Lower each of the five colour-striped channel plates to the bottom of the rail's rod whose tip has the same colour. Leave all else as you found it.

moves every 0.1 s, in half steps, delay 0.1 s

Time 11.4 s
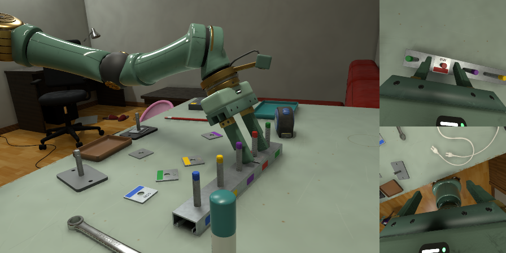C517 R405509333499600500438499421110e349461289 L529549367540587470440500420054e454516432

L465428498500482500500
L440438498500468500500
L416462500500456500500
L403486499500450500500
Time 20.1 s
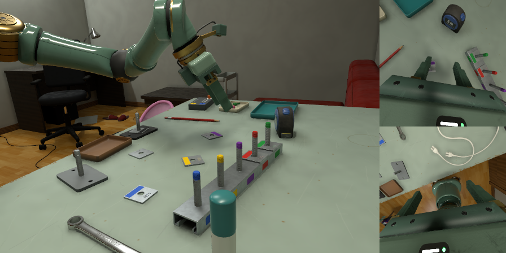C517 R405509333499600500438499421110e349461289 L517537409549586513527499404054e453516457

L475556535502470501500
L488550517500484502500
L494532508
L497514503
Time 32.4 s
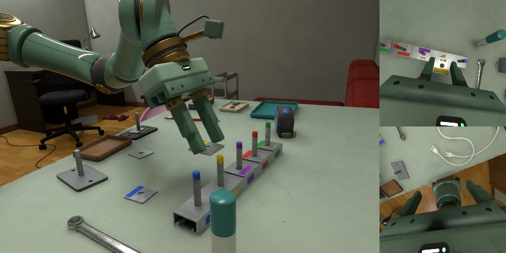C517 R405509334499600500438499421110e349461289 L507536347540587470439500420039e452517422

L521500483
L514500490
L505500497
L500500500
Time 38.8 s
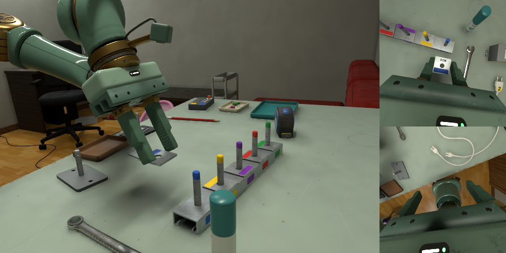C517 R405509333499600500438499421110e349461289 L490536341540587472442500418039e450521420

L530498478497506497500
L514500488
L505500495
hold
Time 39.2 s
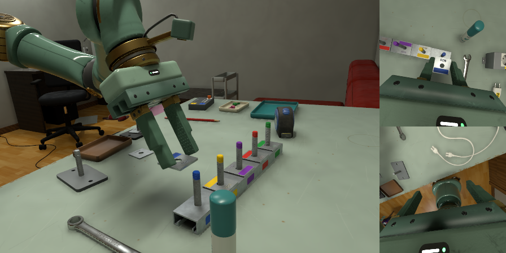C517 R405509333499600500438499421110e349461289 L496535336540587469439500420039e449518415

hold
hold
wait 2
L511500493
L521500485
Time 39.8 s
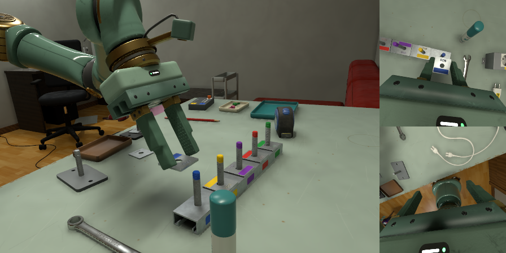C517 R405509333499600500438499421110e349461289 L497536336540586469439500420039e449518414

L522500482
L519500483
L514500488
hold
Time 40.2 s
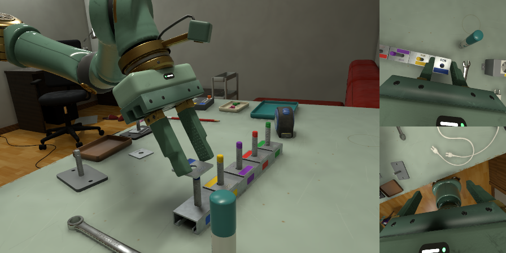C517 R405509333499600500438499421110e349461289 L502536332540587470440500420039e449515410

L500502500
L500504502
L500508500
L498508500
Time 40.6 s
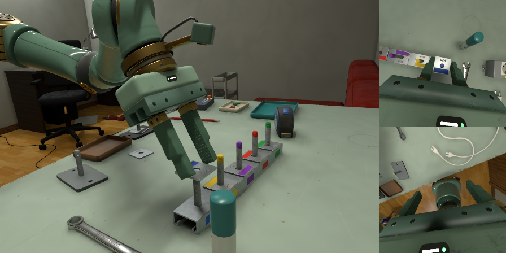C517 R405509333499600500438499421110e349461289 L502537332540586469440500420039e448514409

L498506500
hold
hold
hold
L498516500
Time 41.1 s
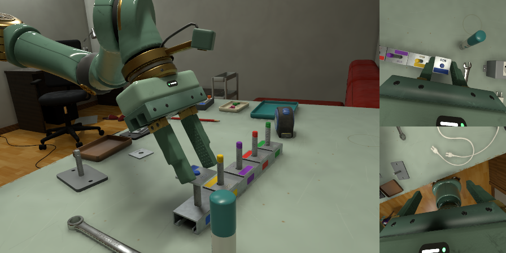C517 R405509333499600500438499421110e349461289 L502538332540586469440500420039e448515409

L499536502
L499544502
L499540502
L499530502
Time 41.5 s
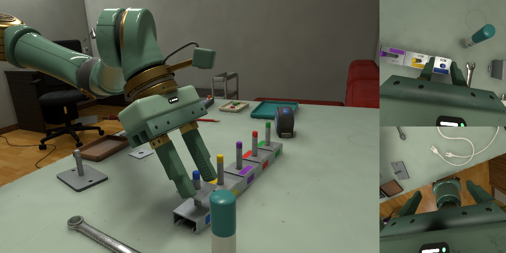C517 R405509333499600500438499421110e349461289 L502545332540586469439500420039e448518410

L500518500
hold
hold
hold
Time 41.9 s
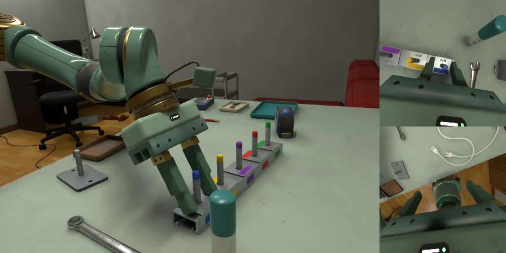C517 R405509333499600500438499421110e349461289 L502549332540586469440500420039e447520411

L498502500500500500515
hold
hold
hold
L500490502
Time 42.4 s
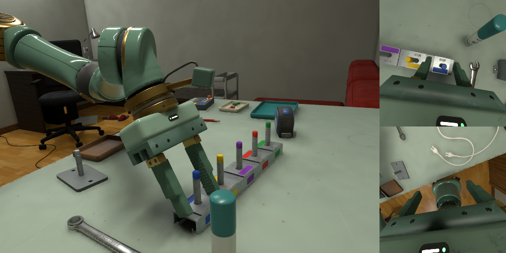C517 R405509333499600500438499421110e349461289 L502549332540586469439500420054e447520411

L500470502
L493440506
L483416514
L467412526
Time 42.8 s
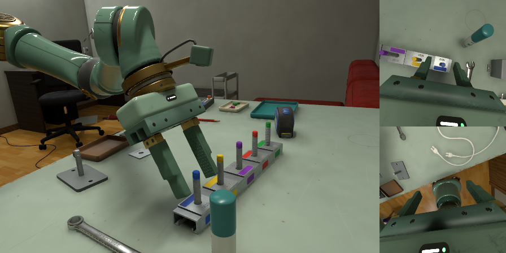C517 R405509333499600500438499421110e349461289 L501541333540586469439500420054e448518411

L448420541
L443438545
L450456541
L464472529
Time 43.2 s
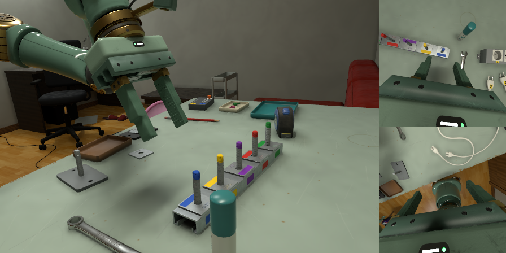C517 R405509334499600500438499421110e349461289 L491525341541586469439500420054e451516417

L478486518
L489492507
L497496503
hold
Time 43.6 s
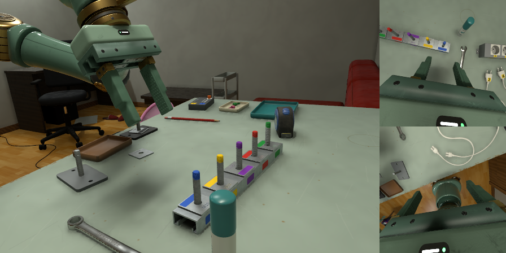C517 R405509333499600500438499421110e349461289 L486522344540586469440500420054e452516420

hold
hold
hold
hold
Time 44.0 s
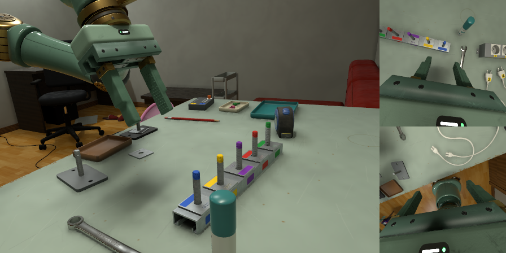C517 R405509333499600500438499421110e349461289 L486523344540586470440500420054e452515420

hold
hold
hold
hold
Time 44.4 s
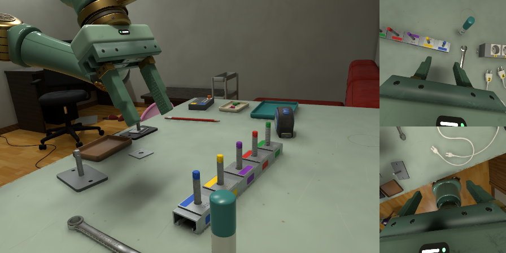C517 R405509333499600500438499421110e349461289 L486523344540586470440500420054e452515420

done
